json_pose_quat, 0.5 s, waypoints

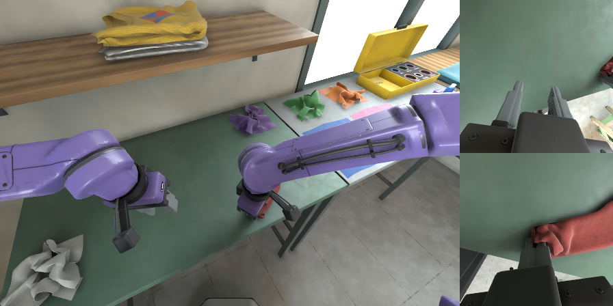R 372 -64 14, 5 -3 -100, 84 -54 5, 4. L 337 149 112, 20 -14 -97, 4 -99 15, 41. Base. Head 0 48. Camera 128 0 519, 67 0 -74, 0 -100 0
{"right": {"position": [0.372, -0.064, 0.014], "rotation": [0.023, 0.878, 0.478, 0.013], "gripper": 0.004}, "left": {"position": [0.337, 0.149, 0.112], "rotation": [0.074, 0.992, 0.026, 0.099], "gripper": 0.041}, "base": [0.000, 0.000, 0.000], "head": [0.000, 0.837]}

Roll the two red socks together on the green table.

{"right": {"position": [0.373, -0.065, 0.033], "rotation": [-0.017, 0.879, 0.477, -0.009], "gripper": 0.006}}
